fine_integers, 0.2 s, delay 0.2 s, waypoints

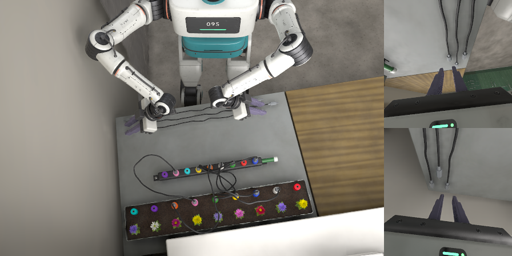R 500 -336 862, 14 -69 -71, 98 19 1, 27. L 394 206 861, -14 69 -71, -98 -20 0, 27. Base. Camera 919 28 2081, -33 -8 -94, -5 100 -6
49954,-33600,86207,15747,18956,-6371,2712,39422,20627,86126,-19521,15992,8068,2713,0,0,0

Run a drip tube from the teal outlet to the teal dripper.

49184,-34034,84035,15522,19014,-6497,2712,38591,20401,84192,-19586,16022,8018,2713,9,4,-5
